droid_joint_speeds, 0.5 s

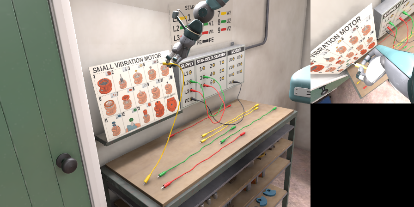R joints -33 19 111 18 109, 540 341 1278, 19 80 -57, 49 -58 -65, 0, tips 18 36 106, 18 57 108, 6 45 62. Torso joints 870. Camera -183 1025 1472, 72 -61 -33, -66 -74 -9

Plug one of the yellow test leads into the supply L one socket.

[0.39, -0.07, 0.36, -0.22, 0.09, 1.00, 0.000, 0.000, 0.000, 0.000, 0.000, 0.000, 0.000, 0.000, 0.000, 0.000]
